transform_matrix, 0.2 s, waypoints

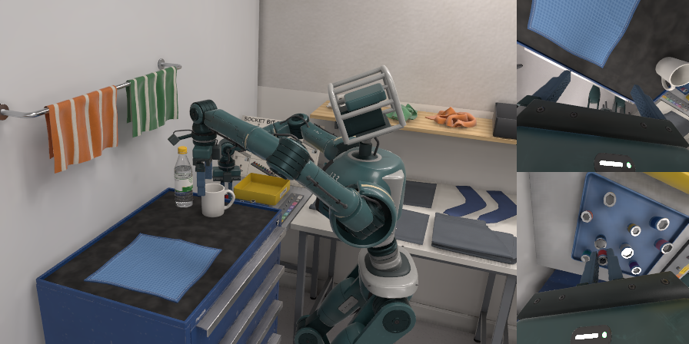R 509 -435 78, 0 0 -100, -97 -23 0, 16. L 493 156 384, 0 0 -100, 0 -100 0, 110. Base. Camera 254 1513 973, 6 -93 -37, -100 -7 2
right matrix: 0.227 -0.974 0.005 0.509 -0.974 -0.227 -0.004 -0.435 0.005 -0.004 -1.000 0.078; gripper: 0.016
left matrix: 1.000 0.000 0.000 0.493 0.000 -1.000 0.000 0.156 0.000 0.000 -1.000 0.384; gripper: 0.110
base: 0.000 0.000 0.000

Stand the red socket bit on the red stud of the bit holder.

right matrix: 0.047 -0.999 -0.005 0.456 -0.999 -0.047 -0.001 -0.399 0.001 0.005 -1.000 0.078; gripper: 0.000
left matrix: 1.000 0.000 0.001 0.493 0.000 -1.000 0.000 0.156 0.001 0.000 -1.000 0.385
